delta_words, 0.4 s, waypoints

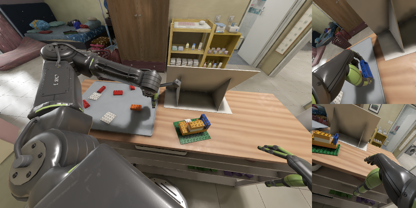R 405 435 97, -24 91 34, 24 -28 93, 96, tips 15 -12 123, 21 106 124, 4 106 125, -13 107 122, -28 104 102. L -16 405 404, 0 100 1, 13 1 -99, 38, tips 15 -12 124, 16 -84 126, 6 -45 63, -10 -42 56, -22 -42 51. Base. Head 33 47. Camera 507, 0 73 68, 100 0 0

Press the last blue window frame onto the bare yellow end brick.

R right 1r500500500 L right 117 up 4 near 94 ccw 2 close 15t502468493i503533493m500500500r500500500l501501501 B500500500
